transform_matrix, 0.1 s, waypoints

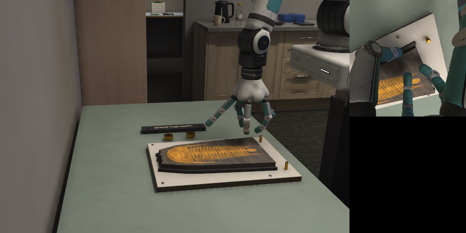R 397 146 924, -1 0 -100, -21 98 0, 43, tips 0 -29 145, 111 -36 131, 18 24 145, -17 24 146, -111 -36 131. Base. Camera 778 1144 1332, -15 -93 -34, -99 16 1
matrix: -0.978 -0.208 -0.005 0.397 -0.208 0.978 0.003 0.146 0.005 0.004 -1.000 0.924; gripper: 0.043; thumb: 0.000 -0.029 0.145; index: 0.111 -0.036 0.131; middle: 0.018 0.024 0.145; ring: -0.017 0.024 0.146; little: -0.111 -0.036 0.131
base: 0.000 0.000 0.000

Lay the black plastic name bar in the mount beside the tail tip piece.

matrix: -0.999 0.033 0.004 0.412 0.033 0.999 -0.001 0.133 -0.004 -0.001 -1.000 0.925; gripper: 0.050; thumb: 0.000 -0.033 0.147; index: 0.113 -0.037 0.129; middle: 0.019 0.027 0.147; ring: -0.020 0.026 0.147; little: -0.113 -0.036 0.129
base: 0.001 0.000 0.000
